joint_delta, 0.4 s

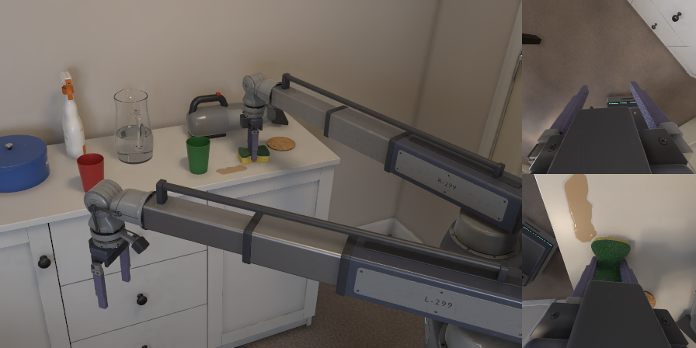R joints 29 187 199 0 -90 -64, 739 -548 24, 0 0 -100, 57 -82 0, 40. L joints 0 155 188 0 -90 0, 793 170 24, 0 0 -100, 0 -100 0, 80. Torso joints 573. Camera 223 929 869, 27 -82 -51, -94 -34 5

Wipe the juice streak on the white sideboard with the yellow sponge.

R500500501500500500497 T494
